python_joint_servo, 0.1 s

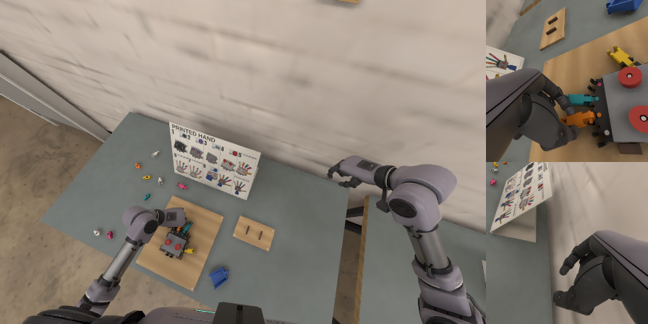R joints 3 51 135 66 -82 -6, 420 -301 298, 0 0 -100, 71 70 0, 13, tips 15 27 124, 22 66 125, 5 44 74, -11 40 66, -27 38 59. L joints -33 32 123 54 -73 -68, 222 301 34, 0 12 -99, -18 98 12, 4, tips 15 -32 124, 22 -59 125, 5 -44 63, -12 -43 55, -28 -40 51. Torso joints 604. Base. Camera 218 7 843, 39 4 -92, 11 -99 0
right.servo_j([0.057, 0.883, 2.349, 1.149, -1.439, -0.099])
right.gripper.move(0.013)
right.move_thumb(0.015, 0.027, 0.124)
right.move_index(0.022, 0.066, 0.125)
right.move_middle(0.005, 0.044, 0.074)
right.move_ring(-0.011, 0.040, 0.066)
right.move_little(-0.027, 0.038, 0.059)
left.servo_j([-0.572, 0.552, 2.154, 0.934, -1.274, -1.188])
left.gripper.move(0.004)
left.move_thumb(0.015, -0.032, 0.124)
left.move_index(0.022, -0.059, 0.125)
left.move_middle(0.005, -0.044, 0.063)
left.move_ring(-0.012, -0.043, 0.055)
left.move_little(-0.028, -0.040, 0.051)
torso.move(0.604)
base.move(0.000, 0.000, 0.000)

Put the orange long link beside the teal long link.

right.servo_j([0.056, 0.888, 2.349, 1.150, -1.436, -0.098])
right.gripper.move(0.014)
right.move_little(-0.027, 0.037, 0.059)
left.servo_j([-0.569, 0.646, 2.086, 1.137, -1.185, -1.234])
left.gripper.move(0.000)
left.move_thumb(0.018, -0.046, 0.120)
left.move_index(0.021, -0.046, 0.120)
left.move_little(-0.028, -0.041, 0.051)
